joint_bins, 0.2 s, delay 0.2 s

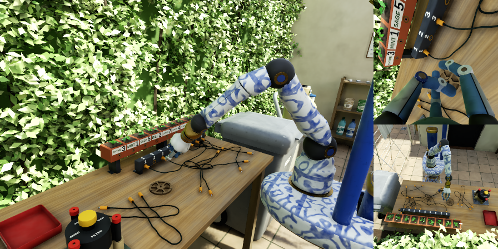R joints -50 34 -24 106 131 -13 83, 609 223 129, 65 -4 -76, -76 6 -65, 24, tips 0 29 102, 13 8 147, -13 8 147. Torso joints 485. Base. Camera -20 947 602, 56 -76 -32, -79 -61 4

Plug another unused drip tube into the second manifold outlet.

128 128 128 128 128 128 128 43 128 128 128 128 128 128 128 128 128 128 128 162 128
